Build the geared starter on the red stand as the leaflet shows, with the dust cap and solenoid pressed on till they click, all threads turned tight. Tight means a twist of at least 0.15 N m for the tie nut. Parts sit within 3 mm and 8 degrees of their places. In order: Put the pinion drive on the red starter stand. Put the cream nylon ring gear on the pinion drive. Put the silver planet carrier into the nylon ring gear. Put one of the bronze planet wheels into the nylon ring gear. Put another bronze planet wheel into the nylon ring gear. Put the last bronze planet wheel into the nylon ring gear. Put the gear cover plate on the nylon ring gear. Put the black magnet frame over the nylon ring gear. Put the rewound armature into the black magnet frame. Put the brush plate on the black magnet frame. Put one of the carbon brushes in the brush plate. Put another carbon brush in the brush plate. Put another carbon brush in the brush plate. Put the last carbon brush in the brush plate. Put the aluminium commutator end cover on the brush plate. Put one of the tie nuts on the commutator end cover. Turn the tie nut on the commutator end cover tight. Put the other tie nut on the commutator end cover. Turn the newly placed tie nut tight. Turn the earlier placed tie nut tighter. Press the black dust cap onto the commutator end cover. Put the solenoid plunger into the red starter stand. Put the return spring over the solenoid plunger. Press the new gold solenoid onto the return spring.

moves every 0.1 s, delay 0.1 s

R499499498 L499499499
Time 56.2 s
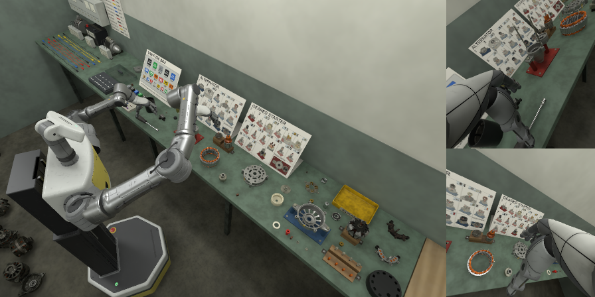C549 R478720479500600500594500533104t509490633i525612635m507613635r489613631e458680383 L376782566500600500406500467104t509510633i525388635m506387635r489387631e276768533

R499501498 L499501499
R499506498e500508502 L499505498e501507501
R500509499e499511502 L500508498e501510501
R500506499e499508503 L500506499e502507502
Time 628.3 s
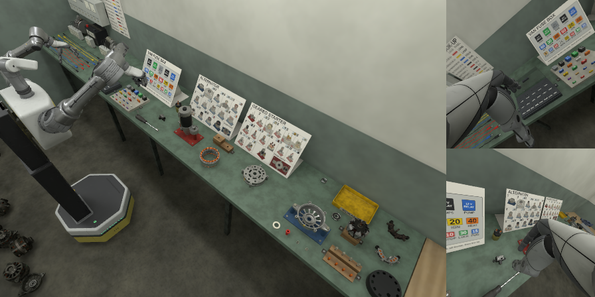C549 R370741593500599510600501494012t515531634i517570635m507547580r489543571e370665507 L226739665500600500431500427104t509510633i525388635m506387635r489387631e137732626

B490544499
B492538499
B494531500
B495525500
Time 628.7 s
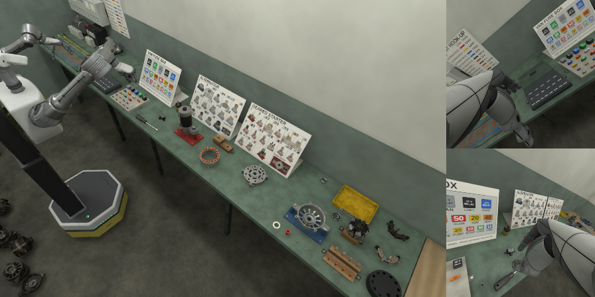C549 R354740602500599510600500494012t515531634i517570635m507547580r489543571e352665517 L210739675500600500431500427104t509510633i525388635m506387635r489387631e120732637

B496518499
B497512499
hold
hold
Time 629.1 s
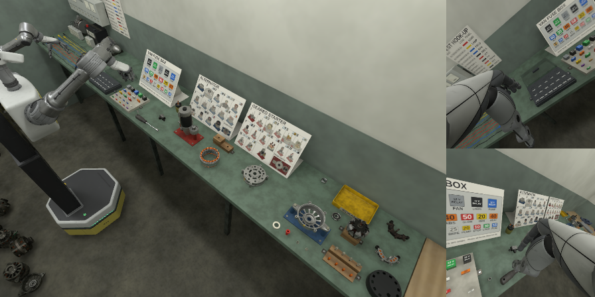C549 R348741606500599510600501494012t515531634i517570635m507547580r489543571e345665521 L205739679500600500431500428104t509510633i525388635m506387635r489387631e113732642

R501500498
hold
hold
hold
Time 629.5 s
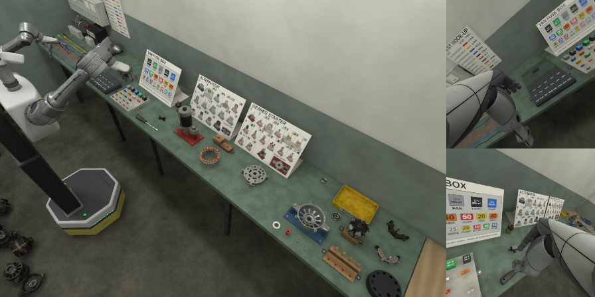C549 R349741606500599510600501494012t515531634i517570635m507547580r489543571e345665522 L205739679500600500431500428104t509510633i525388635m506387635r489387631e112732642

hold
hold
hold
R499511499
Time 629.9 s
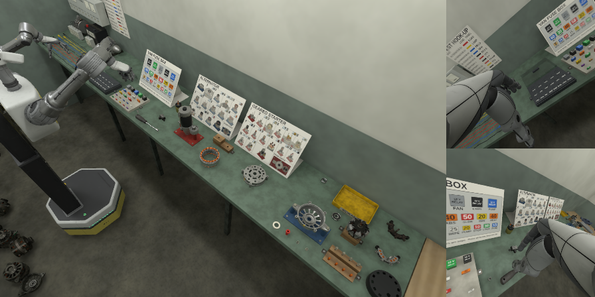C549 R349741606500599510600501494012t515531634i517570635m507547580r489543571e345665522 L205739679500600500431500428104t509510633i525388635m506387635r489387631e112732642

R497523499
R495534500500499500500
R495540500
R495544499500499500500
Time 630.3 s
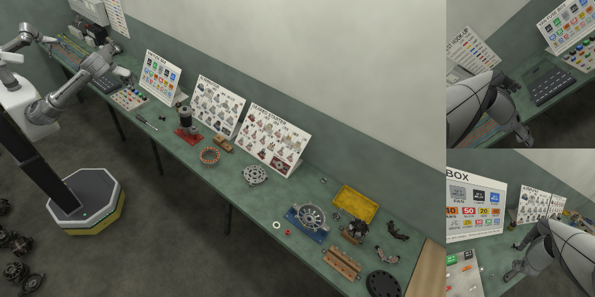C549 R347752606500600510600501495012t515531634i517570635m507547580r489543571e346669525 L205739679500600500431500428104t509510633i525388635m506387635r489387631e112732642

R496546499e504519520
R498547499
R499547499
R499547498
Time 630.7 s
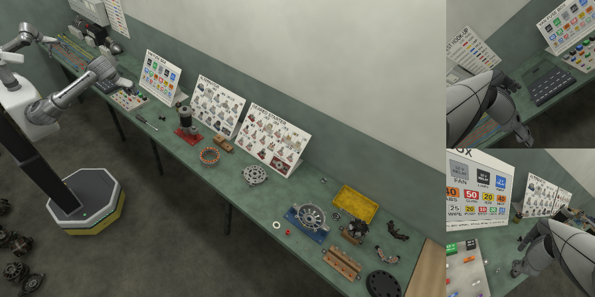C549 R346773607500600510600500495012t515531634i517570635m507547580r489543571e348677533 L205739679500600500431500428104t509510633i525388635m506387635r489387631e112732642

R500546498
R500542498
R500538498
R499530499
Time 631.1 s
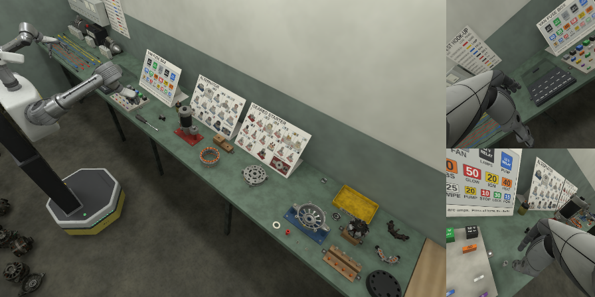C549 R346793607500600509600501495012t515531634i517570635m507547580r489543571e351689541 L205739679500600500431500428104t509510633i525388635m506387635r489387631e112732642

R499521499e499512510
R500511498
hold
hold
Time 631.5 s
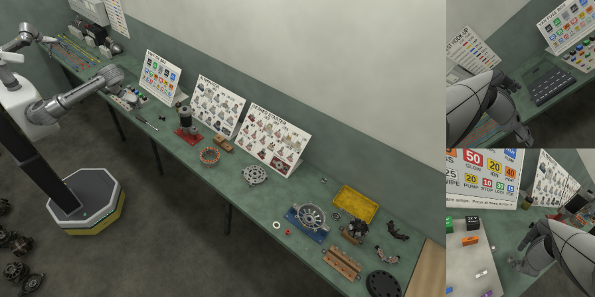C549 R346801607500600510600500495012t515531634i517570635m507547580r489543571e351695545 L205739679500600500431500428104t509510633i525388635m506387635r489387631e112732642

hold
hold
R500507503501499499500
R500515507
R500517505
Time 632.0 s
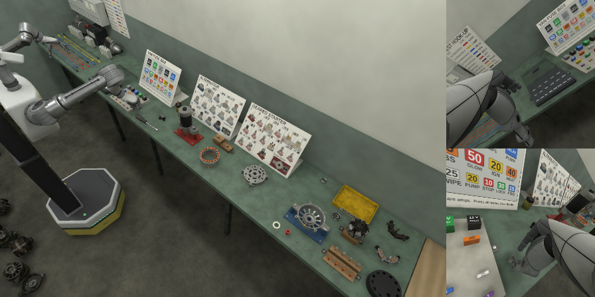C549 R346805608501599510600500496012t515531634i517570635m507547580r489543571e350698547 L205739679500600500431500428104t509510633i525388635m506387635r489387631e112732642

R500515500
R500509498
hold
hold
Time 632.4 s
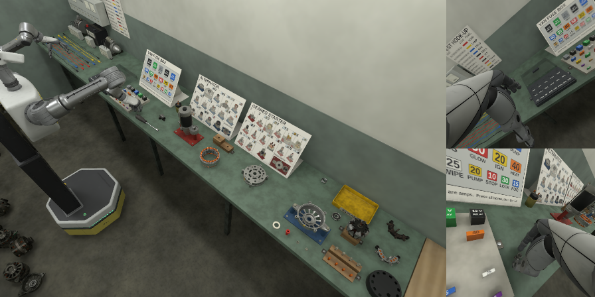C549 R346809609501599510600500496012t515531634i517570635m507547580r489543571e350701549 L205739679500600500431500428104t509510633i525388635m506387635r489387631e112732642

Rt500502500i499499500
Rt501505500i500496500
Ri500495500
Rt501504500i501495500
Rt501503500i501495500
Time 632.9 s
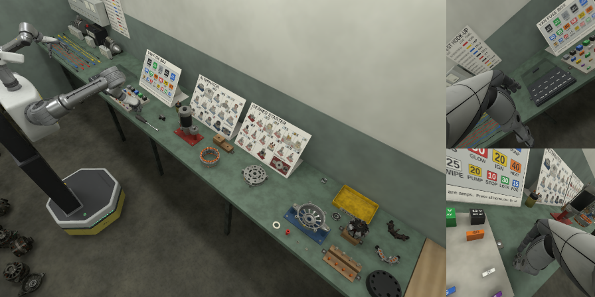C549 R346809609501599511600500496006t516535634i517567636m507547580r489543571e350701549 L205739679500600500431500428104t509510633i525388635m506387635r489387631e112732642

Rt500503500i500495500
Rt500503500i500495500
Rt500501500i500498500
Rt500505499i501495498m500500498r500500498
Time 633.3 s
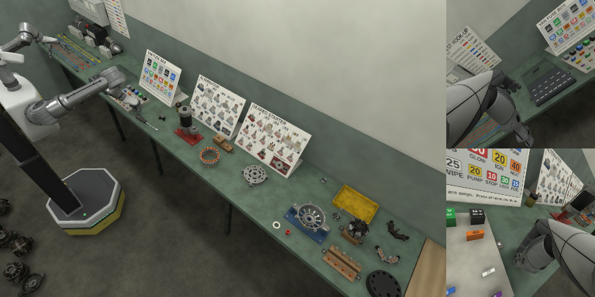C549 R346809609501599511600500496002t516537634i517562636m507547580r489543571e350701549 L205739679500600500431500428104t509510633i525388635m506387635r489387631e112732642

Rt500505498m500500496r500500497
Rt501508498i501493498r500500497
Rt501507498m500500497r500500497
Rt500507498m500500497r500500497
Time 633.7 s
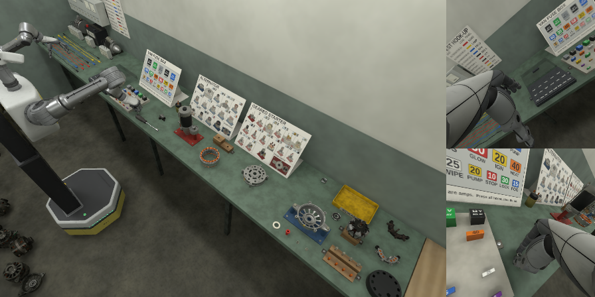C549 R346809609501599511600500496001t516538634i517562636m507547577r489543569e350701549 L205739679500600500431500428104t509510633i525388635m506387635r489387631e112732642

Rt500506499m500500497r500500497
hold
Rt500506498m500501497r500501498
hold
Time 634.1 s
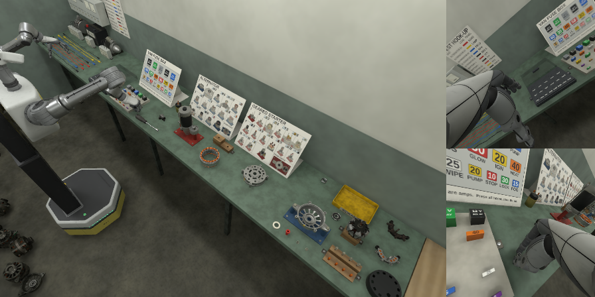C549 R346809609501599511600500496001t516537635i517561636m507547574r489543565e350701549 L205739679500600500431500428104t509510633i525388635m506387635r489387631e112732642

R500497499
R500485499
R501471498500498500500
R504459497500492500500
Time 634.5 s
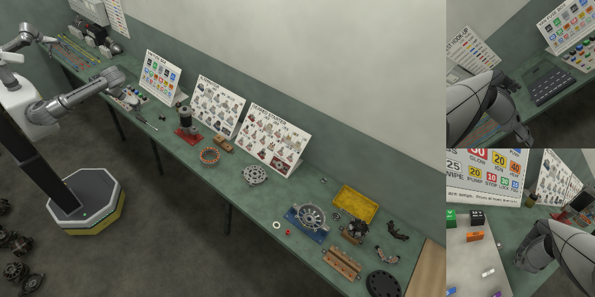C549 R346806609501599511600500496001t516537634i517561636m507548572r489544564e350699548 L205739679500600500431500428104t509510633i525388635m506387635r489387631e112732642

R506453496500487500500
R508452495500484500500
R509454495500482500500
R510455496499481501500e503474461
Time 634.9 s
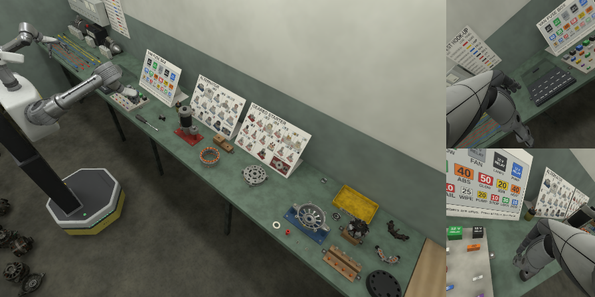C549 R348787608499599511599499514001t516537634i517561636m507548572r489544564e352686535 L205739679500600500431500428104t509510633i525388635m506387635r489387631e112732642

R510455496499481501500
R509455495500481500500
R510455495501481500500
R510454495500481501500
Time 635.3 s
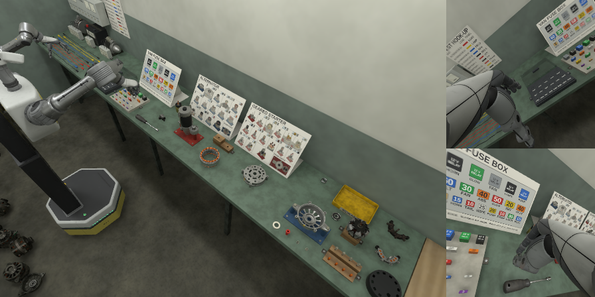C549 R352768606497600509591500542001t516537634i517561636m507548572r489544564e353676517 L205739679500600500431500428104t509510633i525388635m506387635r489387631e112732642

R510455495500481501500
R509459496500483500500e501497470
R508464496500485500500e500498477
R506471497500488501500
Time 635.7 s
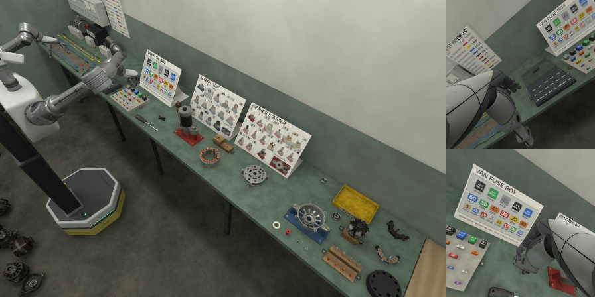C549 R356748605494600507576500565001t516537634i517561636m507548572r489544564e353673501 L205739679500600500431500428104t509510633i525388635m506387635r489387631e112732642

R505479497501491501500
R503489497
R501496498500499500500t500506499r500501500
Rt500506499
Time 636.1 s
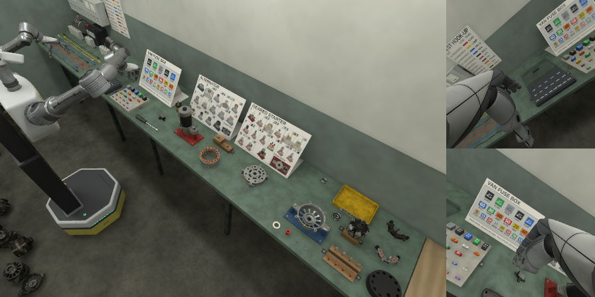C549 R358739604493600507566500575001t516537634i517561636m507548572r489544564e354674495 L205739679500600500431500428104t509510633i525388635m506387635r489387631e112732642

Rt500507498
Rt500507498
Rt500507498 B501496500
Rt500506498 B502488501
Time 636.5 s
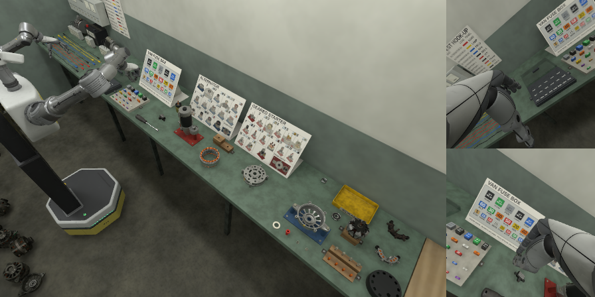C549 R358739604493600506566500575001t516538634i517561636m507548572r489545564e354674496 L205739679500600500431500428104t509510633i525388635m506387635r489387631e112732642

Rt500506498 B503479501
Rt500507498 B505471501
Rt500507498 B507464501
Rt500507498 B508456501
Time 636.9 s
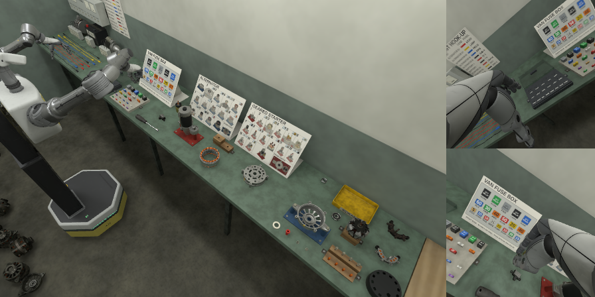C549 R365739600493600506566500575001t516537634i517561636m507548572r489545564e361674491 L211739674500600500431500427104t509510633i525388635m506387635r489387631e119732637

Rt500506498 B508450502
Rt500506498 B509445502
Rt500506498 B511440502
Rt500507499 B512436502
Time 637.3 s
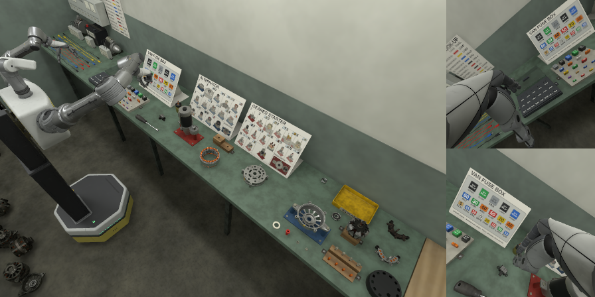C549 R385739587493600506566500575001t516537634i517561636m507548572r489545564e385674476 L232739660500600500432500427104t509510633i525388635m506387635r489387631e143732620

Rt500507499 B511434502
Rt500507498 B511432502
Rt500507498 B512431503
Rt500506498 B512433503
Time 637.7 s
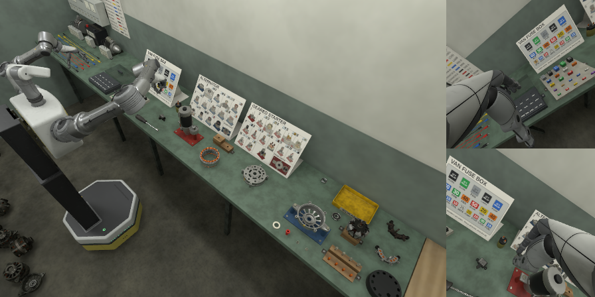C549 R410739571493600506565500576001t516538634i517561636m507548572r489545564e411674461 L256739643500600500432500427104t509510633i525388635m506387635r489387631e167732603

Rt500506498 B512435502
Rt500506498 B511437502
Rt500507498 B510441502
Rt500507498 B509447502
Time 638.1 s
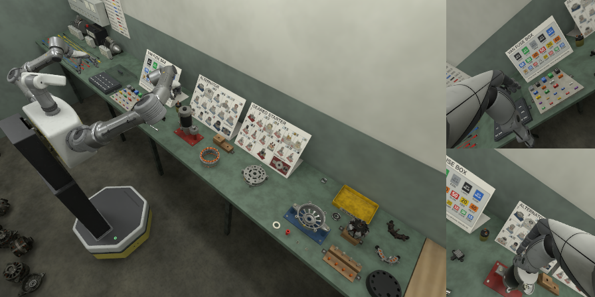C549 R431739558493600506565500576001t516537634i517561636m507548572r489545564e429674450 L277739630500600500433500426104t509510633i525388635m506387635r489387631e185732590

Rt500507498 B508452501
Rt500506498 B507458501
Rt499506498 B506466501
Rt499506498 B505474501
